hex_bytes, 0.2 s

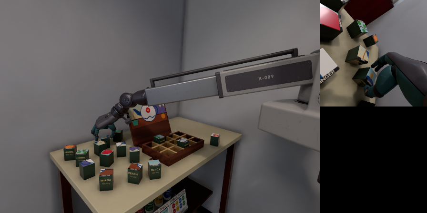R -264 345 811, -14 92 37, -93 1 -37, 53, tips 15 13 122, 24 83 123, 6 80 123, -8 31 78, -18 32 70. Base. Camera 390, 1 22 98, 100 -4 0

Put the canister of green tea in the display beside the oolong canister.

8237FF8418008008007CA80181E8018007E18008017D2801800800800800800800800800800
